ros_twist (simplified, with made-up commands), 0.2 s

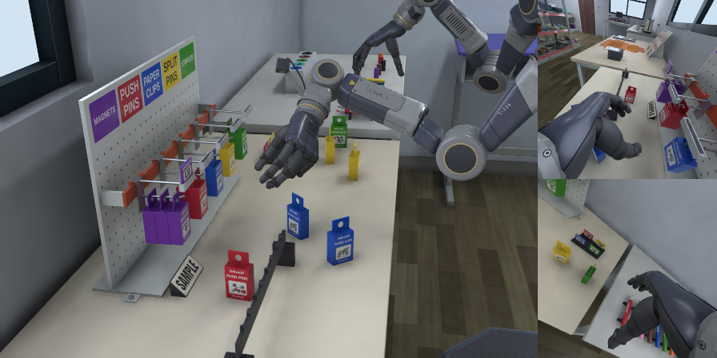R 462 -324 983, 0 0 -100, 100 0 0, 96, tips 15 -12 123, 21 106 124, 4 106 125, -13 107 122, -28 104 102. L 636 303 940, 64 31 -70, 43 -90 -1, 59, tips 15 -9 125, 24 -84 126, 6 -84 126, -10 -40 66, -22 -39 59. Base. Camera 385 1330 1388, 21 -89 -40, -98 -22 -3

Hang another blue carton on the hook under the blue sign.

right_twist: {linear: {x: 0.000, y: 0.000, z: 0.000}, angular: {x: 0.00, y: 0.00, z: 0.00}}
right_gripper: {position: 0.096}
right_thumb: {thumb_x: 0.000, thumb_y: 0.000, thumb_z: 0.000}
right_index: {index_x: 0.000, index_y: 0.000, index_z: 0.000}
right_middle: {middle_x: 0.000, middle_y: 0.000, middle_z: 0.000}
right_ring: {ring_x: 0.000, ring_y: 0.000, ring_z: 0.000}
right_little: {little_x: 0.000, little_y: 0.000, little_z: 0.000}
left_twist: {linear: {x: -0.149, y: -0.108, z: -0.003}, angular: {x: -0.02, y: 0.01, z: 0.65}}
left_gripper: {position: 0.060}
left_thumb: {thumb_x: 0.000, thumb_y: 0.000, thumb_z: 0.000}
left_index: {index_x: 0.000, index_y: 0.000, index_z: 0.000}
left_middle: {middle_x: 0.000, middle_y: 0.000, middle_z: 0.000}
left_ring: {ring_x: 0.000, ring_y: 0.000, ring_z: 0.000}
left_little: {little_x: 0.000, little_y: 0.000, little_z: 0.000}
cmd_vel: {linear: {x: 0.000, y: 0.000}, angular: {z: 0.00}}
